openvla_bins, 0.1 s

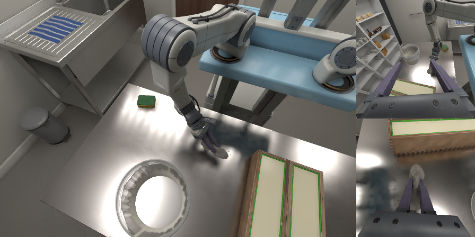R 158 127 707, 55 73 40, -61 68 -40, 16. L 398 8 304, -90 22 37, 5 -80 60, 80. Camera 1649, 0 -51 -86

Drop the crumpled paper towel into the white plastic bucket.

125 132 122 128 128 128 27 128 128 128 128 128 128 255
